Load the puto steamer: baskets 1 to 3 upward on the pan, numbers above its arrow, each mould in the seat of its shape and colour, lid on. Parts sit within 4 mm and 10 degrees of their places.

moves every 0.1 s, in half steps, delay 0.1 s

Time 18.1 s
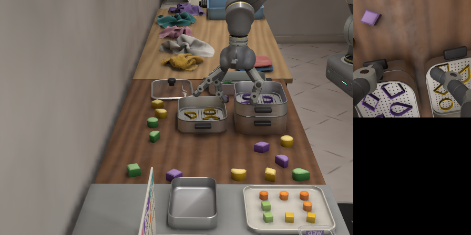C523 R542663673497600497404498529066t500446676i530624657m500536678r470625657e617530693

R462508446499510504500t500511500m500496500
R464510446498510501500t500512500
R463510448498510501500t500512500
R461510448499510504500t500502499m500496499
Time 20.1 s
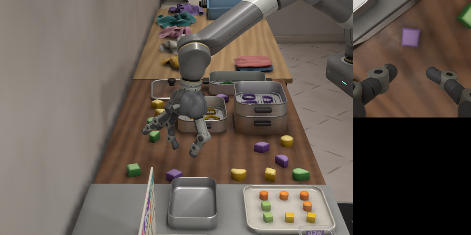C523 R499678612489599498425493566043t500465676i530625657m500532678r470625657e589572656

R475518465500506502500
R482516473500506502500
R488514483
R494512492
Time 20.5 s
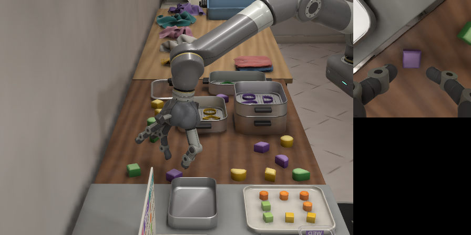C523 R495681607488599498427492568043t500465676i530625657m500532678r470625657e586582653

R497508497
hold
hold
hold
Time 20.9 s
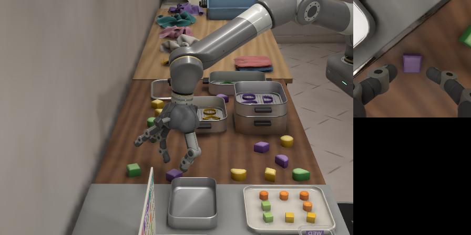C523 R495682606487599498427492568043t500465676i530625657m500532678r470625657e586583653

R498514501
R493528502t500501500m500499500
R496534501t500504499i500497503m500494499r500498502
R498532500t500504500i500501500m500497500r500499500
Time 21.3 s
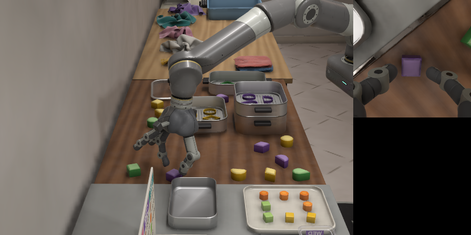C523 R494687606488599498427492568041t500466676i530624657m500530678r470625657e584586653

R500522500500500502500t500505500m500495500
R500514502t500505500i500501499m500496500r500501499
Rt500505500m500495500
Rt500502500m500495500
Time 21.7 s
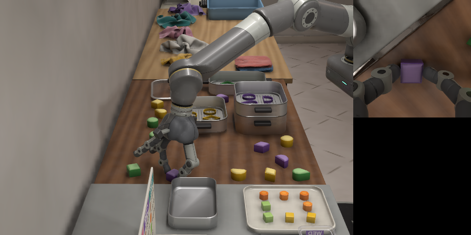C523 R494690606487599498427492568032t500471676i530624658m500526678r470621660e584587652

Rt500502499i500500499m500497499r500503497
Rt500504499i500497503m500494498r500498501
R501498502i500495504r500496504
R508486510500498500500t500505499i500495504m500493498r500496503
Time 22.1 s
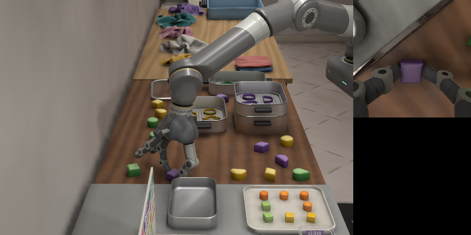C523 R494690607487599498427492568030t500471676i530619662m500525678r470617664e584587652

R518470521500494500500i500495504r500497502
R533454543500486502500i500494504r500496503
R547446563501478502500r500494504
R558444574501474502500
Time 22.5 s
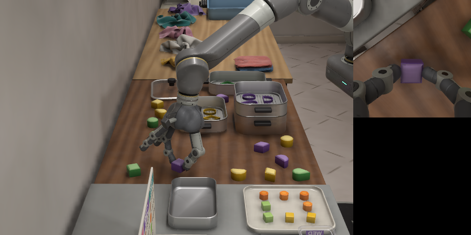C523 R501681616486599497421490560030t500472676i530612667m500525678r470613667e590570657

R563448581503472503500i500495503
R566452586504470501500i500494504r500496502
R566454586504470501500
R565456588504470501500i500496502r500496502
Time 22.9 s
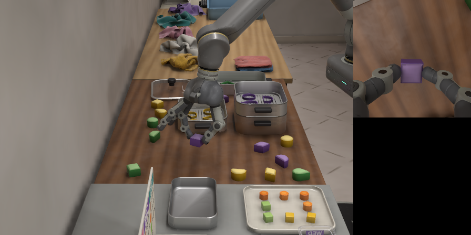C523 R515670634483598495409487540030t500472676i530607670m500525678r470607670e602548671

R567460588502470500500
R567462590501470502500
R566466592501470502500
R568468592501470502500
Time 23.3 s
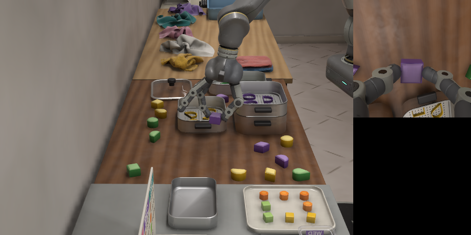C523 R532661656482598491403483515030t500472676i530604671m500525678r470605671e615533688

R569472591502468500500
R568478592502468500500
R568484592501468502500
R570494595501468502500
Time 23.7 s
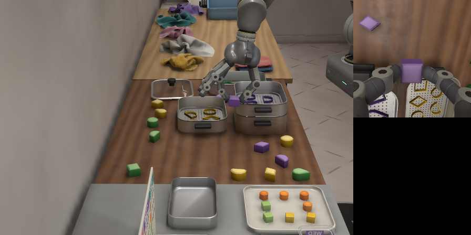C523 R546657674481597487402480493030t500472676i530604671m500525678r470605671e631525703

R570506593500468502500
R559528580500474502500
R543548562500480500500
R526550537502488499500
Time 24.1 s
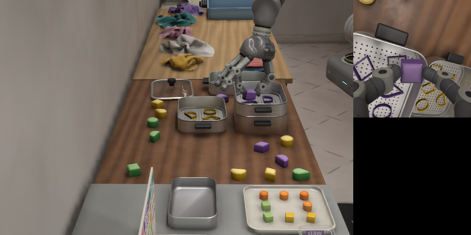C523 R559663692482597483406478473030t500472676i530604671m500525678r470605671e638523709

R511538515502494499500
R503520503
R500508500500500500500
hold
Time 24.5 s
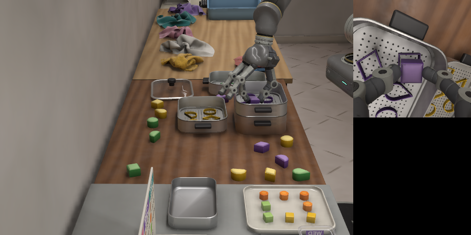C523 R561668694483597483407479470030t500472676i530604671m500525678r470605671e634523709

hold
R498508500
R498516500t500504499i500501500m500495499
R500518500i500503499r500502499
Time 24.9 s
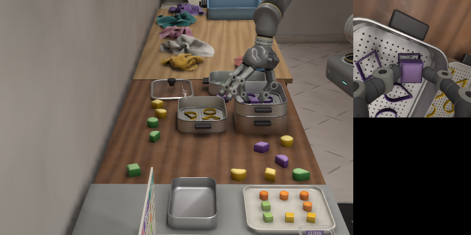C523 R560670694483597483407479471030t500472676i530605671m500525678r470605671e632524708

R502518500t500503499i500504498m500496499r500504498
R500514500500500502500i500504497r500505497
R500508500t500502499i500503498m500497499r500503498
R500504500t500501500i500499500m500499500r500499500
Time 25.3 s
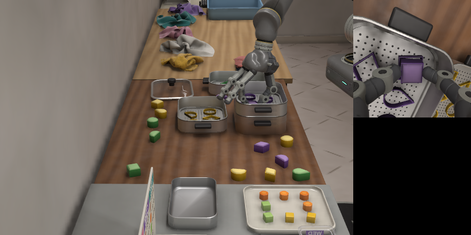C523 R560673694482597483407478471031t500472676i530609669m500526678r470609669e629525708

R500504500t500499500i500498502m500501500r500497502
Rt500498500m500502500
Rt500497500m500503500
Rm500502500
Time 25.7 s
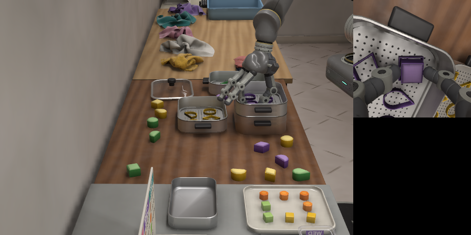C523 R560674694482597483407478471035t500470676i530608670m500528678r470607670e628525708

Ri500505496r500505496
R500496500i500509493r500512492
R500482498i500511492r500514490
R500466490500496498500i500511491r500511492
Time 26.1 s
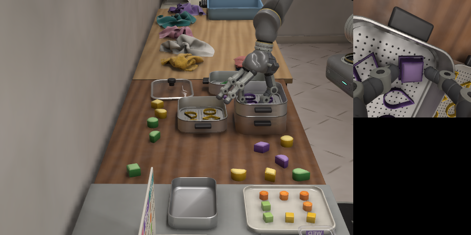C523 R560671693483597483407478470037t500468676i530617663m500529678r470619662e630524708

R502450466497482495500i500508493r500507494
R500442438492468490500i500506495
R500456416491456486500
R499478401492448482500r500502499
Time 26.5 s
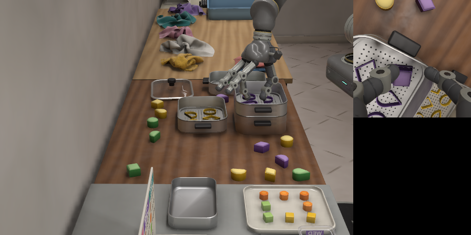C523 R561661681493597476414482451037t500468676i530625657m500529678r470624658e634523707

R498502395493444480500e428522466
R498522395493446480500
R501546403494452482500
R501566420495460485500
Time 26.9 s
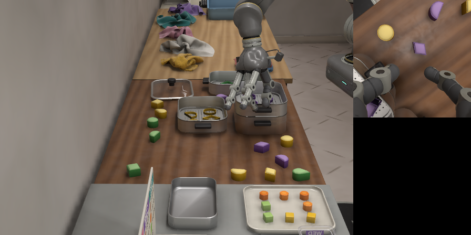C523 R561665658518595475439491422037t500468676i530625657m500529678r470623658e616530699

R500574451498474491500r500502498
R499574477499488498500
R501554494
R500534500
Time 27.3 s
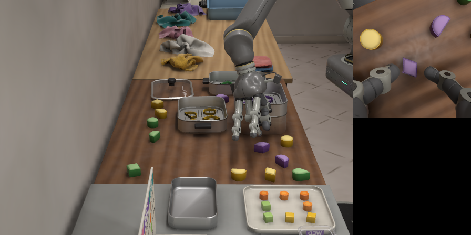C523 R562680651526594477449493414037t500468676i530625657m500529678r470623659e601539693

R500516502r500503497
hold
hold
hold
